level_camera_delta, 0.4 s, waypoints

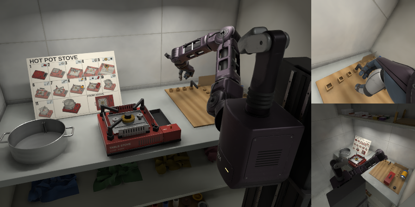R 153 527 1285, -12 96 26, 77 -7 63, 21, tips 13 23 104, 19 56 105, 5 56 105, -8 33 55, -18 33 50. Base. Camera 643, 0 47 88, 100 -1 0

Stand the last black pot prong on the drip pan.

R570522561500545498500t500500500m500500500r500500500l500500500 B500500500
